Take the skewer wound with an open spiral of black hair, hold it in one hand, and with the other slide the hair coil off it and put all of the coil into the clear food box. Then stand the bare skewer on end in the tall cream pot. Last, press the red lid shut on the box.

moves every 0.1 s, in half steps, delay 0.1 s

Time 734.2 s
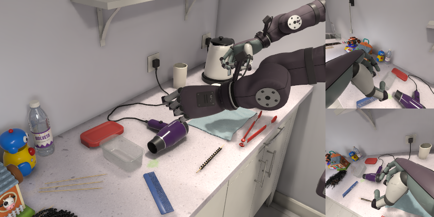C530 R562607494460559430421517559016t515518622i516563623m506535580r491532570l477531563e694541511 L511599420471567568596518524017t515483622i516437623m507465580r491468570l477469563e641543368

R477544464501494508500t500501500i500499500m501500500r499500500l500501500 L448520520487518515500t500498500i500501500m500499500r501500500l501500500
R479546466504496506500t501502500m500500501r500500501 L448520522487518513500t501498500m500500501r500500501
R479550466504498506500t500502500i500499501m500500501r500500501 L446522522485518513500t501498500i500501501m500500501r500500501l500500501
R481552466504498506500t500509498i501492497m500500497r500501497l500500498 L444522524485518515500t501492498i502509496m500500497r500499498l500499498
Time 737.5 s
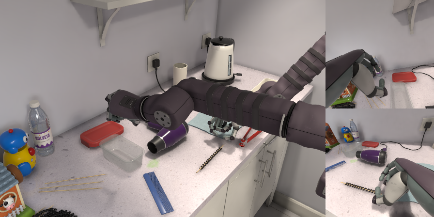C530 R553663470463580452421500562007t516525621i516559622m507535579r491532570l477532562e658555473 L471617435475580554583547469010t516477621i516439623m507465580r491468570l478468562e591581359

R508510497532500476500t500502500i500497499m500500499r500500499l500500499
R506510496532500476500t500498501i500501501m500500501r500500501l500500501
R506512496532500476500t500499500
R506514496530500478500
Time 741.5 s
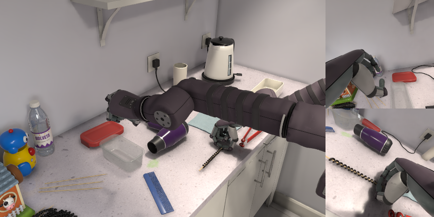C530 R556675470489598485421500561000t517534620i518546621m507535575r491532566l477532559e657574436 L471617435475580554583547469010t516477621i516439623m507465580r491468570l478468562e591580359

R502502500m500501497r500501498
Rm500501499
Ri500499499m499501501r500500501
Rl500500501
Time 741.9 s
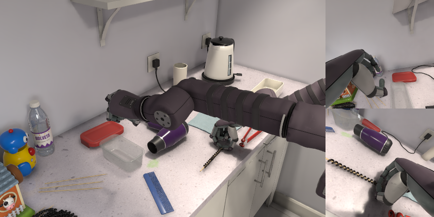C530 R556675470488598485421500561000t517533620i518546622m507536572r491534563l477533557e657574436 L471617435475580554583547469010t516477621i516439623m507465580r491468570l478468562e591580359

Rm500500502
Rr500500501
Rl500500501
Rm500500501
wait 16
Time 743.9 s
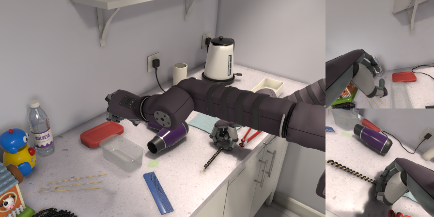C530 R556675470488598485421500561000t517533620i518546621m507535574r491533565l477533558e657574436 L471617435475580554583547469010t516477621i516439623m507465580r491468570l478468562e591580359

hold
hold
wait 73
Rt501502500i500497499
hold
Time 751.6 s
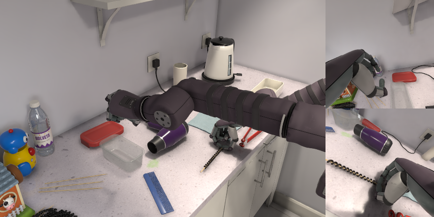C530 R556675470488598485421500561000t517533620i518546621m507535574r491533565l477533558e657574436 L471617435475580554583547469010t516477621i516439623m507465580r491468570l478468562e591580359

hold
hold
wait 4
R504498500498500502500 Lt500499500i500501500
R504482502498498506500 Lt500498499i500502499m500500499r500500499
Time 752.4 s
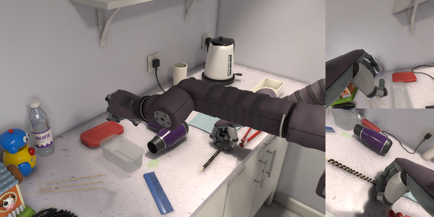C530 R556675470488598485421500561000t517533620i518546622m507535574r491533565l477533558e657574436 L471617435475580554583547469010t516477621i516439623m507465580r491468570l478468562e591580359

R504462502495496512500 Lt500499500i500501500m499500500r500501500
R500438504492492519500 Lm500500501
R491424509490488525500t501503499i501496498 L504496504m500500501
R473418518485482535500t501504499 L506500521499504492500
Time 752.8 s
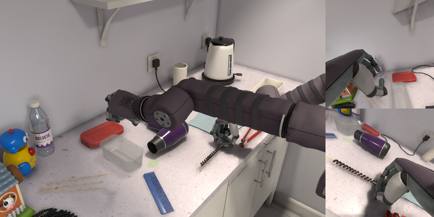C530 R555670470483597483420497559000t517533621i518546622m507535574r491533565l477533558e659569438 L471617435475580554583547469008t516476621i516439622m506465580r491468570l478468562e591580359

R452416526483478543500t500505499i501495497r500500499l500500499 L507504541497506484500r500499500
R435414535478476548500i501494497m500500499 L509510561498510476500
R421412538480476553500t500506498 L510512573496512472500
R402418543492484550500t501507498i502493496m500500498r500501499l500500499 L514514583496514468500
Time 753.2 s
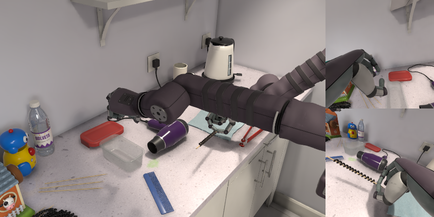C530 R547656473465589471415483550000t517534621i518546622m507535574r491533564l477533558e659557460 L472618441483582554585540466008t516476621i516439623m507465580r491468570l478468562e588582363

R386434543509496543500t501508497i502492495 L513514591497514466500
R381460541524510530500 L513514589497514466500
R383484537533520521500t500509497i499490494m500501498r500500498l500501499 L512516585497514466500
R393494530535524515500 L514514579496512470500
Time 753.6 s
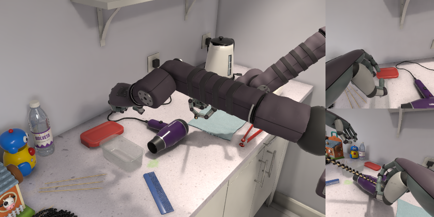C530 R528644481446578470420462546000t518534621i521546623m507535572r491534563l477533557e653560473 L475621456504584553588522458008t516476621i516439623m507465580r491468570l478468562e579586374

R408494521533524513500t501510496i498490493l500501498 L515514567496510476500
R423492516529522510500t501511495i495492494m500500499r500501499 L516514557497508482500
R431492513527520510500t503511495i498490493m500500499r500501499 L514516549497506484500
R433492511525518508500t503512495i500488492m500500498r500501499l500500499 L514520547499506488500
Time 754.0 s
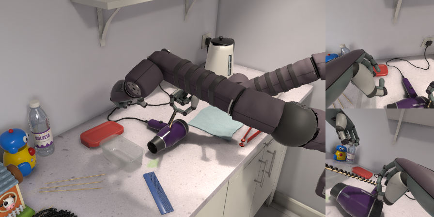C530 R510644489438578493429448548000t515535621i520546623m507536570r491534561l477534555e643582451 L477624468522583551587507452008t516476621i516439623m507465580r491468570l478468562e572591387

R433494507525516508500 L517526543499504492500
R436496503523514508500t505513494i503486490r500500498l500501499 L519530542498502494500
R436500499523514508500e468678558 L523534540
R440506501524516506500t505514494i503485489m500501498r500501498l500501499e467636596 L525536540
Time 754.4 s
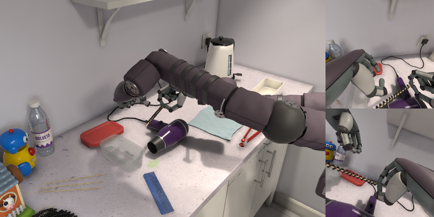C530 R498642493435575511436438546000t514535621i518546624m507536568r491535560l477534554e636615444 L480628475528582550586501449008t516476621i516439623m507465580r491468570l478468562e570593393

R458512499518512505500 L525538536
Rt505515493i504485489l500500499 L522534530
L517522519
R502498498502500502500
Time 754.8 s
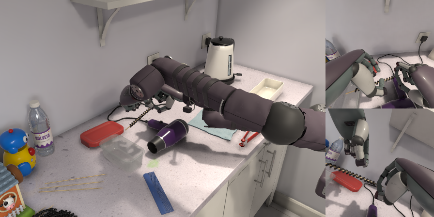C530 R489643494435572523441432544000t515535622i518545623m507537566r491536558l477535553e632632456 L484635482529582549586500449008t516476621i516439623m507465580r491468570l478468562e570594392

Rt503515493i503487491m500500499r500500499l500500499
hold
hold
hold
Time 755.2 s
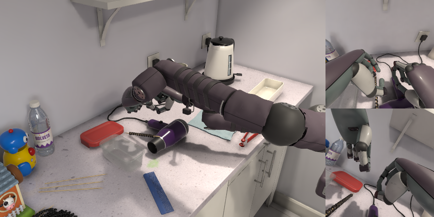C530 R489643494434571524441432543000t515536621i518544622m507537566r491536557l477535552e631633457 L484637483529582549586500450008t516476621i516439623m507465580r491468570l478468562e570594392

hold
hold
R529482508492498499500t503514493i503488491 L501480492t500502500i500499500
R555472514484496497500t502506496i501496494m500499502r500499503l500499503 L499464482
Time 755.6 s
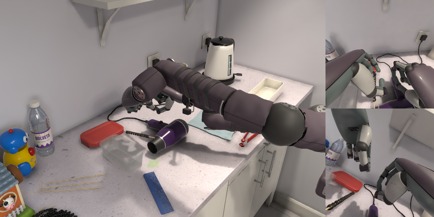C530 R489643494434571524442431543000t515536621i518544622m507537565r491536557l477535552e631633457 L484637483529582549586500449008t516476621i516439623m507465580r491468570l478468562e569594392

R579462518476494496500t501493499i499510499m499499505r500496508l500499506 L502450472498500502500
R591466519474494494500t500486502i498518501m499498512r500498507l500498508 L506448468498498504500
R595474521475496492500t500486503i498517503m500499508r500499507 L513450467495498508500
R597482517477496490500t499491501m500500504r500499506l500498505 L523454466491496513500
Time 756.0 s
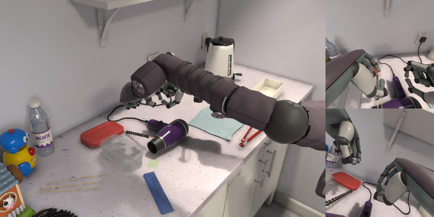C530 R499638497434574514440437550000t516530621i517554621m507536571r491533564l477534558e636615443 L484630479528583549586500450011t516478621i516438623m507465580r491468570l478468562e571591391

R599486518479494490500t500497499i500502500m500500504 L531458462489494517500
R605486518479494492500e560302581 L539460459486492523500
R611486522481494492500e568318605 L546462455484492525500
R616486525481494492500t500501500e575342618 L550460454482492527500
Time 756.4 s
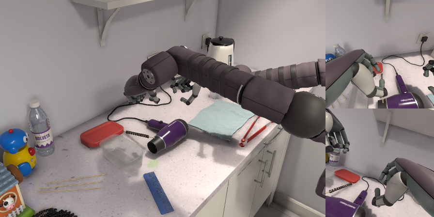C530 R516636500437578502436447556013t516521621i516563623m507535579r491532570l477532562e646579448 L487623472519588545588506452011t516478621i516438623m507465580r491468570l478468562e577581383

R626488530479494492500e585364627 L554460450482492529500
R636486532476494494500i500499500e596380634 L556460448480490531500
R644486537474494494500t500501500e606398634 L558462448480490531500
R645486539474494494500e612416631 L556462452480490531500
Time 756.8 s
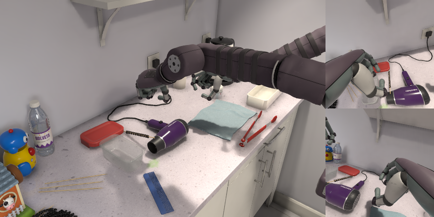C530 R537634504440579491433456560012t516522621i516562623m507535579r491532570l477532562e660553469 L495617463501594535588516456011t516478621i516438623m507465580r491468570l478468562e593564377

R645488541474494494500e617434623 L552468456482492527500
R643488541474494494500 L547470459484492525500
R639490539477494492500 L543474461484494521500
R633490538477494492500 L539474465486494521500
